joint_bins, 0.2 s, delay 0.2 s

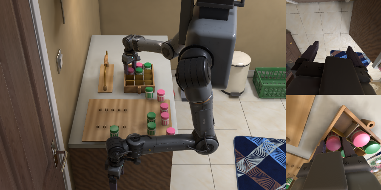R joints 24 17 32 49 -5 -78 0, 474 -566 918, 0 0 -100, -53 -85 0, 56. L joints -17 -5 17 113 7 -95 -24, 310 344 972, 0 0 -100, 0 -100 0, 94. Torso joints 669. Base. Camera -6 1328 2253, 16 -77 -62, -98 -21 1

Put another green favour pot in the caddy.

116 117 131 166 127 105 130 160 128 128 128 128 128 128 128 255 128 128 128 128
